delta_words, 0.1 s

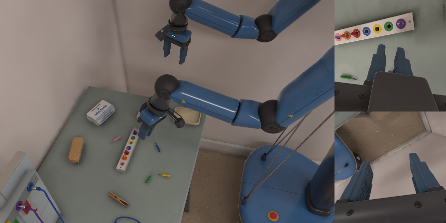R 11 816 998, -9 100 -2, -82 -6 57, 60. L -95 900 695, -36 93 -5, 58 27 77, 18. Camera 955, -2 75 66, 100 2 0

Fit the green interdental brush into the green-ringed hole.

R right 0 L right 3 up 2 near 12 tipnear 7 cw 6 tipright 3
